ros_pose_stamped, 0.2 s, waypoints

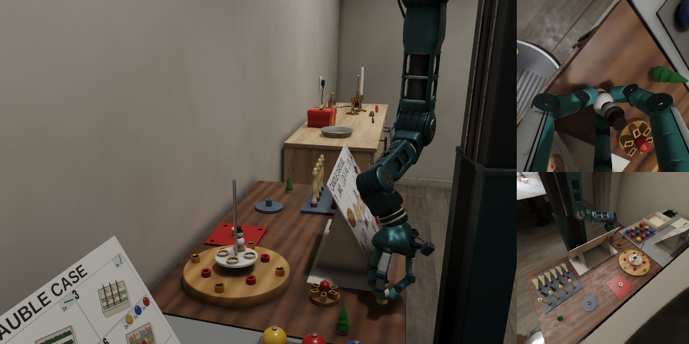R 171 277 55, 19 32 -93, 98 2 21, 19, tips 0 -16 152, 16 9 152, -16 9 152. Base. Camera 341 1203 612, 11 -95 -29, -99 -11 -1
pose: {position: {x: 0.1708, y: 0.2771, z: 0.0548}, orientation: {x: -0.673, y: -0.714, z: -0.186, w: 0.043}}
gripper: {position: 0.0186}
thumb: {thumb_x: 0.0000, thumb_y: -0.0157, thumb_z: 0.1518}
index: {index_x: 0.0161, index_y: 0.0093, index_z: 0.1519}
middle: {middle_x: -0.0160, middle_y: 0.0092, middle_z: 0.1518}
base: {forward: 0.0000, left: 0.0000, turn_left: 0.000}

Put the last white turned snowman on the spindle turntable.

pose: {position: {x: 0.2163, y: 0.2916, z: 0.0769}, orientation: {x: -0.746, y: -0.639, z: -0.189, w: 0.003}}
gripper: {position: 0.0039}
thumb: {thumb_x: 0.0000, thumb_y: -0.0063, thumb_z: 0.1471}
index: {index_x: 0.0037, index_y: 0.0024, index_z: 0.1451}
middle: {middle_x: -0.0035, middle_y: 0.0023, middle_z: 0.1449}
